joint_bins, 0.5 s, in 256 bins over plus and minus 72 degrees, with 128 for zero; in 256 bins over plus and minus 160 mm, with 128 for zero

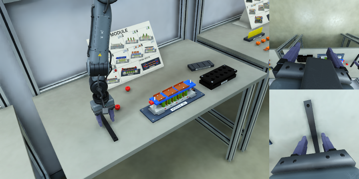R joints -21 79 -64 71 -5 9 -103, 35 -664 34, 0 0 -100, 13 -99 0, 49. L joints 115 -8 -125 114 -46 9 -152, 319 -39 328, 0 0 -100, 0 -100 0, 94. Torso joints 689. Base. Camera 795 -750 747, -77 24 -59, 35 93 -8

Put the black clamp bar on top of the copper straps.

129 122 127 120 129 130 125 97 128 128 128 128 128 128 128 255 128 128 128 128
